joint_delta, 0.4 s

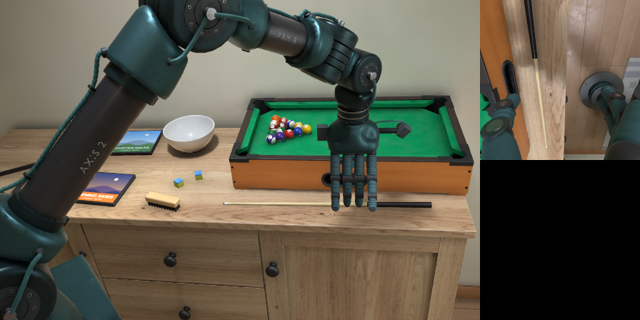R joints 2 45 83 1 52 132, 677 -21 119, 0 -1 -100, -69 -72 1, 115, tips 0 -68 145, 35 102 130, 12 65 147, -12 65 147, -35 102 130. Camera 77 -590 727, 42 72 -55, 82 -57 -11

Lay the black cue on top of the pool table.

R489571494507446509491t500505499i500501499m500494499r500494499l500501499
